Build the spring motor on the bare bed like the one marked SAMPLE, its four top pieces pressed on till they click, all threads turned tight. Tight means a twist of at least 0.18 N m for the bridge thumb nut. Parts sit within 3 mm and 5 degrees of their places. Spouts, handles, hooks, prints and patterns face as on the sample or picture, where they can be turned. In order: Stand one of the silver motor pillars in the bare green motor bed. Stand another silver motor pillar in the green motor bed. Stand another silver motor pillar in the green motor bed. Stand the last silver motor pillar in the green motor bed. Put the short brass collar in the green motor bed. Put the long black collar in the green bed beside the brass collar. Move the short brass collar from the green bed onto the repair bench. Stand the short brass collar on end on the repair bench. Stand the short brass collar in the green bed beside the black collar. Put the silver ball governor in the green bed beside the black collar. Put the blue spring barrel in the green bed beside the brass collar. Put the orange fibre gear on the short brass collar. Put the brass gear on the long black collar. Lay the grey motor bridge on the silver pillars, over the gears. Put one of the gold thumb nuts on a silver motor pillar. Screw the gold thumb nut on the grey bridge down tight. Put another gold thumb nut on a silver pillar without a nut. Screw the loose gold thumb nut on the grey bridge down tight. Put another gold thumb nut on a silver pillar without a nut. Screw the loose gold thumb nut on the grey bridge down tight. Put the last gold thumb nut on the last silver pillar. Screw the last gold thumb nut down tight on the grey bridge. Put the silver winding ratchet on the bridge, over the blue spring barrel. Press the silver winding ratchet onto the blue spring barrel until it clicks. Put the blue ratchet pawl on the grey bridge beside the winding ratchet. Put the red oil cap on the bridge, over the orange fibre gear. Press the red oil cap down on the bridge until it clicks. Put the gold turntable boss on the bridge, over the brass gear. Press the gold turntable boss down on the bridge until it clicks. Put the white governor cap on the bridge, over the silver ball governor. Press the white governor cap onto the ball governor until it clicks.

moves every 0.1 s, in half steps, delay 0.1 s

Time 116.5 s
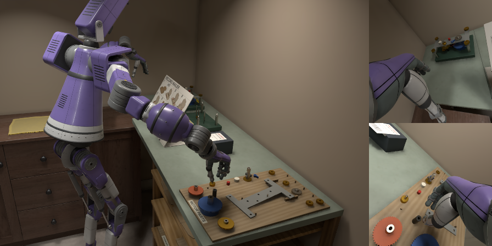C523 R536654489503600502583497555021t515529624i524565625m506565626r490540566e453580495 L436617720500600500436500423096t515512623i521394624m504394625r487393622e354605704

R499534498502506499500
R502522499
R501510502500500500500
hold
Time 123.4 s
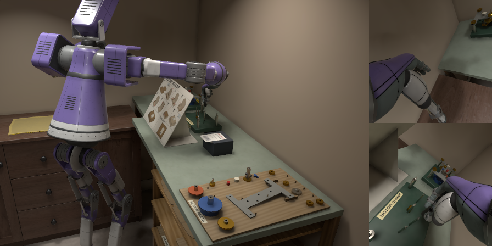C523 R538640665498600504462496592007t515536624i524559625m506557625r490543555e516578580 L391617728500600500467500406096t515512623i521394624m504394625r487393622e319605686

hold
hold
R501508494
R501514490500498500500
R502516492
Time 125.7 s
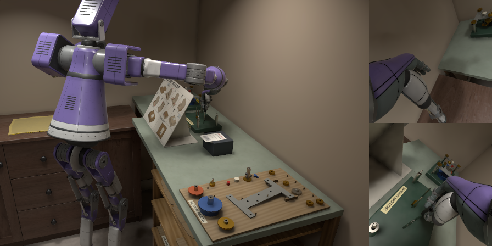C523 R538649664499600503461497592007t515536624i524559625m506557625r490543555e516580581 L391617728500600500467500406096t515512623i521394624m504394625r487393622e319605686

R500514500
R500528500
R500538500
R500536500
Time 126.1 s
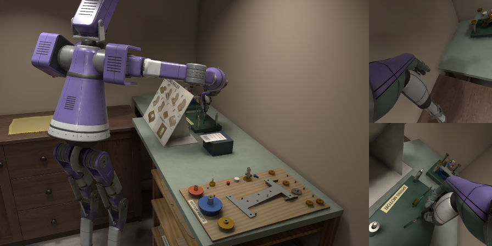C523 R538652664499600503461497592007t515536624i524559625m506557625r490543555e516581582 L391617728500600500467500406096t515512623i521394624m504394625r487393622e319605686

R500538500
R499538498
R500536500
R500530500
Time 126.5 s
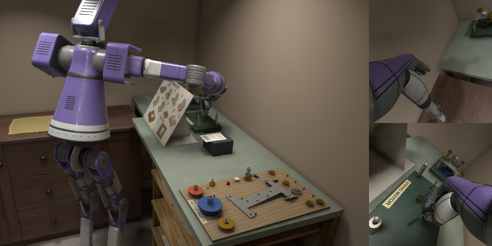C523 R538659664499600503461497592007t515536624i524559625m506557625r490543555e516583584 L391617728500600500467500406096t515512623i521394624m504394625r487393622e319605686

R500518500
R500506500
hold
hold
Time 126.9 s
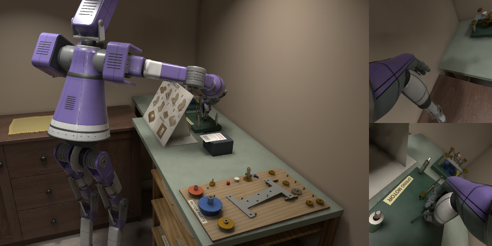C523 R538663664499600503461497592007t515536624i524559625m506557625r490543555e516585586 L391617728500600500467500406096t515512623i521394624m504394625r487393622e319605686

Rt499505498i499497499m500498499
Rt500501500i500500501m500499500
Rt500499500i500501500m500501500
Rt500498500i500502500m500502500
Ri500502499m500502499
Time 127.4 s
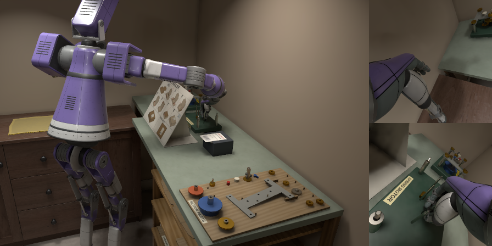C523 R538663664499600503461497592010t515534624i524560626m506558626r490543555e516585586 L391617728500600500467500406096t515512623i521394624m504394625r487393622e319605686

Rt500497500i500503500m500503500
Rt500497500i500503500m500504500
Rt500497500m500504500r500499502
Ri500501500r500499505
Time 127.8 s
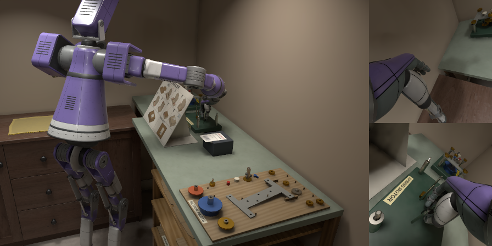C523 R538663664499600503461497592016t515531624i524563625m506562625r490543555e516585586 L391617728500600500467500406096t515512623i521394624m504394625r487393622e319605686

Rr500499506
Rt500499500r500499505
Rr500499505
Rr500499504
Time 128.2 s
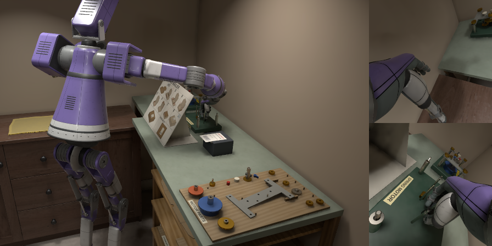C523 R538663664499600503461497592019t515530624i524564625m506564625r490541562e516585586 L391617728500600500467500406096t515512623i521394624m504394625r487393622e319605686

Rr500499503
hold
R500488500r500500501
R500468500
R501436494
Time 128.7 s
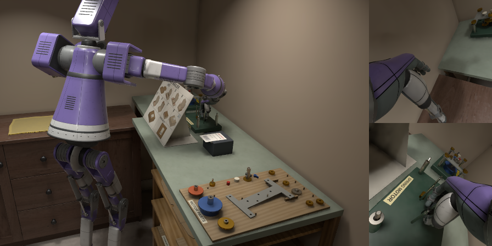C523 R538663664499600503461497592019t514530624i524564625m506564625r490540566e516585585 L391617728500600500467500406096t515512623i521394624m504394625r487393622e319605686

R502406487
R506406461500490500500
R513436417500468500500
R515472383498452501500
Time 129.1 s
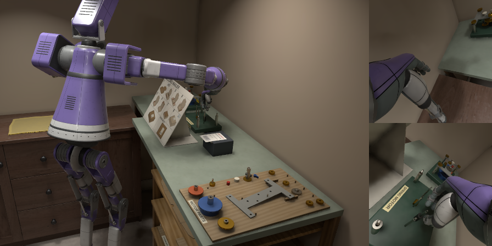C523 R539647661500600503459497591019t514530624i524564625m506564625r490540566e516579578 L391617728500600500467500406096t515512623i521394624m504394625r487393622e319604686

R518488365498446501500
R519494362498446501500
R517498363498448501500
R517498363498448501500
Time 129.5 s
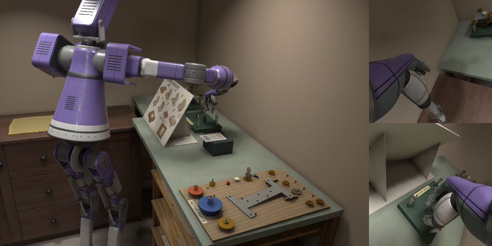C523 R542642635499600502430498572019t514530624i524564625m506564625r490540566e514576568 L391617728500600500467500406096t515512623i521394624m504394625r487393622e319605686

R519498362498448501500
R517498367499450503500
R514498386499456503500e494502483 Le500500500
R512500408498464501500
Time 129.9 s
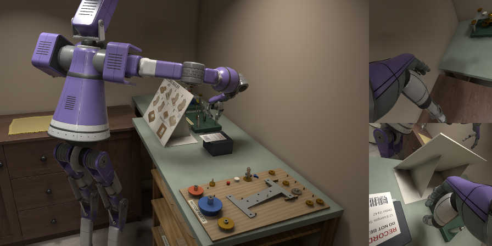C523 R545642608498600502410497543019t514530624i524564625m506564625r490540566e513575562 L391617728500600500467500406096t515512623i521394624m504394625r487393622e319605686

R508500441500476500500
R503502467497488499500
R502500487
hold
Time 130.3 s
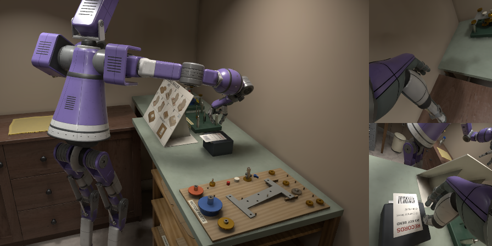C523 R547641595497600502404497526019t514530624i524564625m506564625r490540566e512575560 L391617728500600500467500406096t515512623i521394624m504394625r487393622e319605686

R500500500500500500500
hold
Rt501498501i500502501
Rt500490502i499513503m500494496
Rt500476502i497527502m499482477
Rt500466499i496534498m500480461
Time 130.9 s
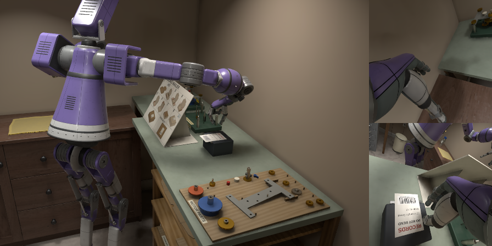C523 R547641594498600501403497525023t515527625i524568627m506563624r490540566e512575560 L391617728500600500467500406096t515512623i521394624m504394625r487393622e319605686

Rt501468497i493528496m500488458
Ri494516496m501499474
Rt500491498m501500488
Rm500500496
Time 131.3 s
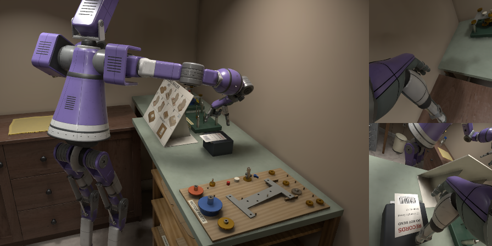C523 R547641594498600501403497525068t515490624i517604624m506544579r490540566e512575560 L391617728500600500467500406096t515512623i521394624m504394625r487393622e319605686

Rm500499498
B500500501
B500500510
B500500524
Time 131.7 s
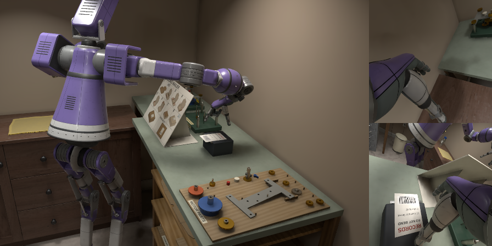C523 R547641594498600501403497525071t515488623i515605624m506544575r490540566e512575560 L390617728500600500467500406096t515512623i521394624m504394625r487393622e319605686

B500500540
B500500552
B500500563
B500500572
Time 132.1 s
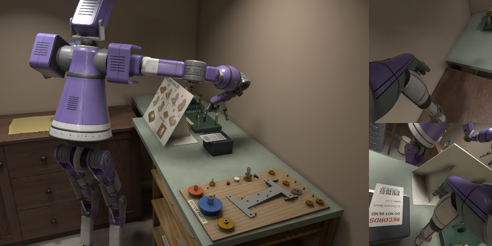C523 R546641613497600501401497514071t515488623i515605624m506544575r490540566e515575572 L375617727500600500478500402096t515512623i521394624m504394625r487393622e310605678

B500500576
B500500578
B500500574
B500500569
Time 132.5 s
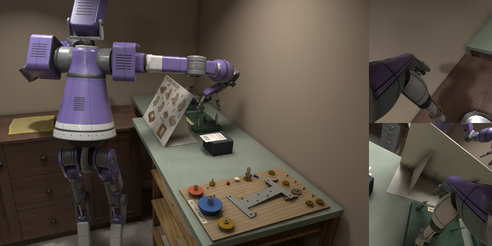C523 R539641646497600500400497492071t515488623i515605624m506544575r490540566e517575599 L347617721500600500500500400096t515512623i521394624m504394625r487393622e295605659

B500500559
B500500548
B500500535
B500500518
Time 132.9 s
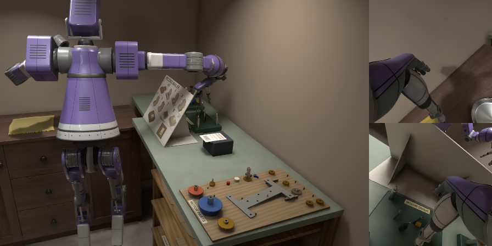C523 R529641670497600500403497476071t515488623i515605624m506544575r490540566e515575621 L328617712500600500516500401096t515512623i521394624m504394625r487393622e285605641

hold
hold
hold
hold
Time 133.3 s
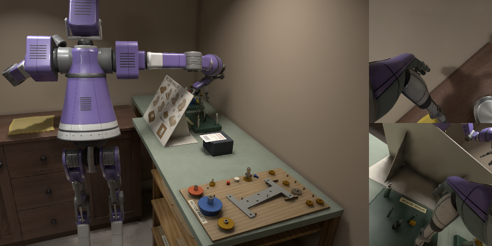C523 R528641672497600500403497474071t515488623i515605624m506544575r490540566e514575625 L325617711500600500518500402096t515512623i521394624m504394625r487393622e284605638

hold
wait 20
R498518501504498500500t500501500i500494501
R497536499508498498500t500507501i500487501
R497544499508498498500t500512501i500484501
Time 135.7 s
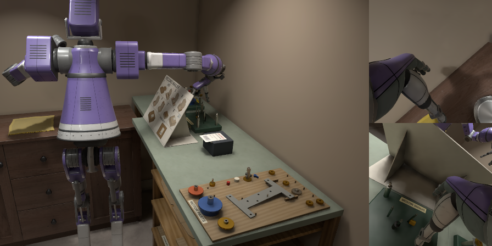C523 R528642672498600501404498474070t515488623i515604624m506544575r490540566e514575625 L325617711500600500518500402096t515512623i521394624m504394625r487393622e284605638

R499542498506498499500t500515501i500486501
R498542501t500513500i500486500
R500540500t500512500i500487500
R500538500t500513500i500489500
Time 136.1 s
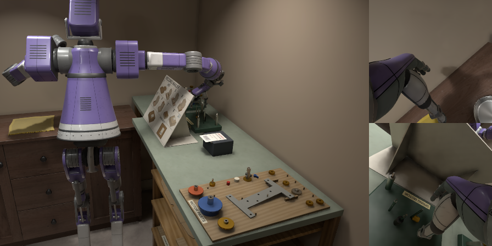C523 R528651672499600505404500472045t515504624i515585626m506544575r490540566e514576626 L325617711500600500518500402096t515512623i521394624m504394625r487393622e284605638

R500538500t500512500i500488500
R500538500t500511500i500490500
R498534501t500509500i500495500
R500522500t500509500i500497500
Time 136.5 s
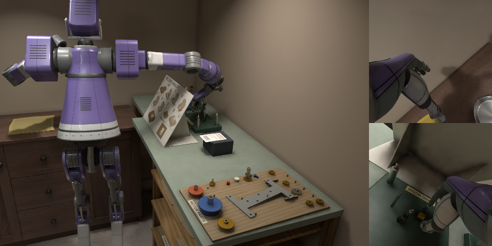C523 R528659672498600505404500472023t515518624i515570625m506543575r490540566e513578630 L325617711500600500518500402096t515512623i521394624m504394625r487393622e284605638

R500508500t500502499i500495499m500500499
Rt500500499i500498500m500500499
Rt500499500m501500500
R500502500t500506499i500496499m500500499r500500499
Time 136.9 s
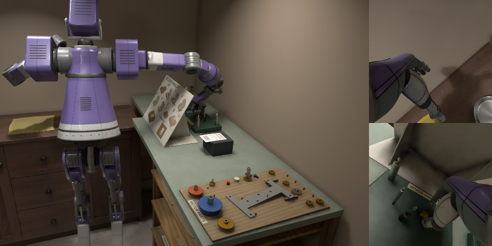C523 R528662672499600505404500472015t515524624i516565625m506543574r490540566e513579631 L325617711500600500518500402096t515512623i521394624m504394625r487393622e284605638

R500510500t500503501i499501500m500500501r499500500
R500520500t500502500i500497499m499500500r499500500
R500524500t501506499i501493498m500500498r500500498
R500522500t500500501i500502500m500500501r501500500
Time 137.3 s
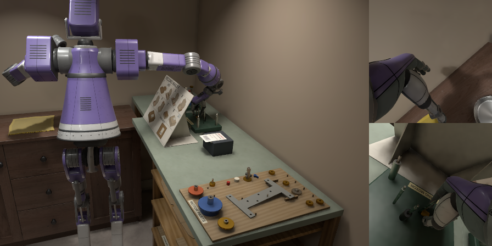C523 R528664672499600505404500472012t515527624i515565625m506543574r490540566e512579632 L325617711500600500518500402096t515512623i521394624m504394625r487393622e284605638

R502514499t500499500m500500501
Rt499497501
Rr500500501
R500500500
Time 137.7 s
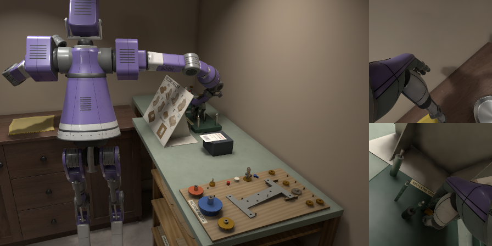C523 R528667672499600505404500472012t515527624i515566625m506543574r490540566e512581634 L325617711500600500518500402096t515512623i521394624m504394625r487393622e284605638

Rt500504500i500499501
Rt500506500i500497501
Rt500506500i500496500
Rt500505500i500494500
Rt500505500i500493500
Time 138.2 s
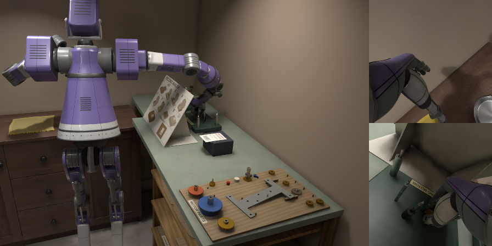C523 R528667672499600505404500472007t515532625i515565626m506543574r490540566e512581634 L325617711500600500518500402096t515512623i521394624m504394625r487393622e284605638

Rt500505500
Rt500501499i500497499
Rt501506497i502492497m500500499r500500499
Rt501512495i502487495m500500497r500500497
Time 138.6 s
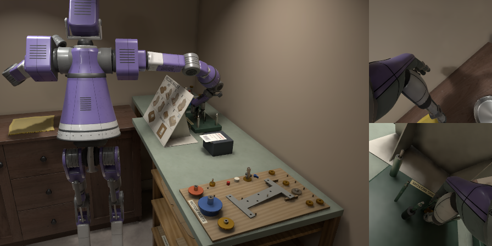C523 R528667672499600505404500472003t515534625i515561626m506543574r490540566e512581634 L325617711500600500518500402096t515512623i521394624m504394625r487393622e284605638

Rt502516495i503486495
Rm500500497r500500497
Ri502487495m500500497r500500497
Ri501486495m500500497
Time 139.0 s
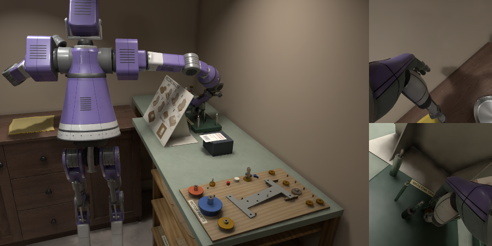C523 R528667672499600505404500472001t515535624i517559625m506544571r490540563e512581634 L325617711500600500518500402096t515512623i521394624m504394625r487393622e284605638

Rm500500497r500500497
hold
Rm500500497r500501497
hold
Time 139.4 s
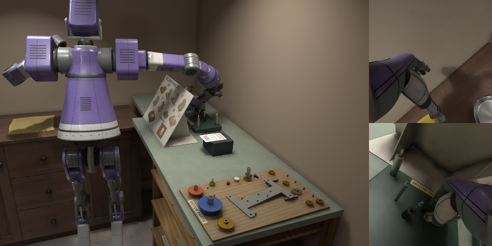C523 R528667672499600505404500472001t515535624i516559625m506544568r490540560e512581634 L325617711500600500518500402096t515512623i521394624m504394625r487393622e284605638

R500498500
R499486503m500500497r499501498
R498472504
R499452503
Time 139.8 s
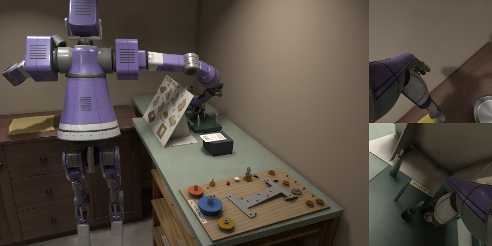C523 R528666673499600505404500472001t515535624i516559625m506544565r490542557e512580634 L325617711500600500518500402096t515512623i521394624m504394625r487393622e284605638

R500438500m500501499r500501499
R500432500
R498432501500502500500
R492434498500506500500
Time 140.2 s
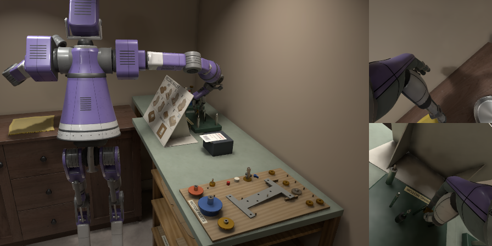C523 R527655673499600505404500472002t515535624i516560625m506545563r490543556e514576628 L325617711500600500518500402096t515512623i521394624m504394625r487393622e284605638

R482440494500510500500
R475454490499516503500e505490450
R469468488499518503500
R479484492501512502500
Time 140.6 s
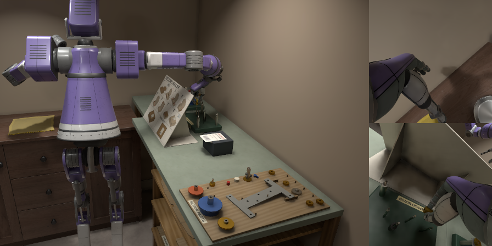C523 R524643672499600505402500479002t515535624i516560625m506545563r490543556e515573619 L325617711500600500518500402096t515512623i521394624m504394625r487393622e284605638

R491496496500504500500
R498500501
hold
B499500499
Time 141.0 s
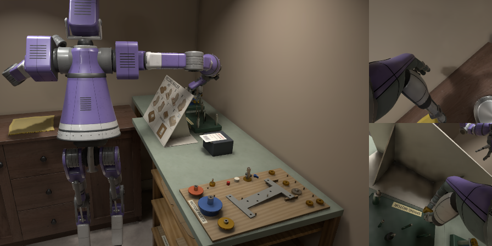C523 R522641671499600505401500484002t515535624i516560625m506545563r490543556e515572614 L325617711500600500518500402096t515512623i521394624m504394625r487393622e284605638

B495500491
B488500477
B479500461
B470500446
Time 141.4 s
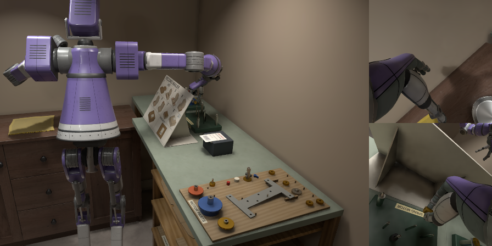C523 R524641666499600505401500487002t515535624i516560625m506545563r490543556e516572609 L329618712500600500515500401096t515512623i521394624m504394625r487393622e286605639

B463501435
B460502429
B458502425
B459501426
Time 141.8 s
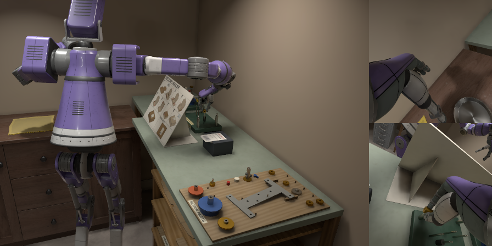C523 R536641628500600505400500504002t515535624i516560625m506545563r490543556e518572574 L351617706500600500498500400096t515512623i521394624m504394625r487393622e296604643

B464501434
B470501446
B477501458
B486500474
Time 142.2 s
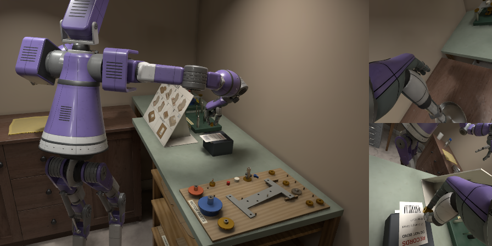C523 R541641584501600506403500523002t515535624i516560625m506545563r490543556e513572535 L375617696500600500479500402096t515512623i521394624m504394625r487393622e308604645

B494499488
B496495488
B492489476
B485482458
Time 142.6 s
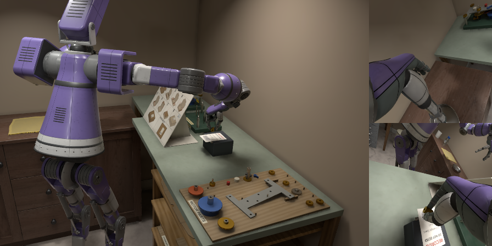C523 R540641573501600506404500528002t515535624i516560625m506545563r490543556e511572524 L380617693500600500474500403096t515512623i521394624m504394625r487393622e312604645

B478476443
B474471433
B472469428
B472468424
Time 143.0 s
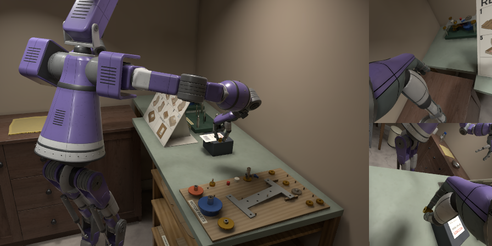C523 R547641540502600505409500542002t515535624i516560625m506545563r490543556e510572497 L407617683500600500460500408096t515512623i521394624m504394625r487393622e332604646

B473470427
B476474437
B480478447
B486484462
